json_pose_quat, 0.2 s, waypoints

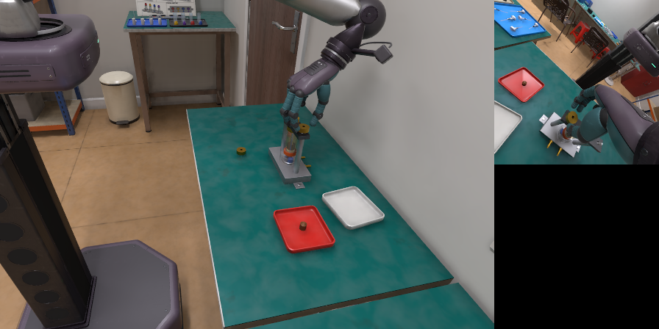R 586 -117 160, 1 1 -100, -99 -15 -1, 32, tips 15 23 124, 24 70 125, 6 70 125, -10 40 66, -21 39 59. Base. Camera 306 -677 485, 21 78 -59, 97 -23 5
{"arm": {"position": [0.586, -0.117, 0.160], "rotation": [0.006, -0.758, 0.652, -0.003], "gripper": 0.032, "thumb": [0.015, 0.023, 0.124], "index": [0.024, 0.070, 0.125], "middle": [0.006, 0.070, 0.125], "ring": [-0.010, 0.040, 0.066], "little": [-0.021, 0.039, 0.059]}, "base": [0.000, 0.000, 0.000]}

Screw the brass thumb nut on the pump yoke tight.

{"arm": {"position": [0.586, -0.117, 0.162], "rotation": [0.000, -0.931, 0.364, -0.002], "thumb": [0.014, 0.023, 0.124], "middle": [0.006, 0.070, 0.126], "little": [-0.021, 0.039, 0.060]}}
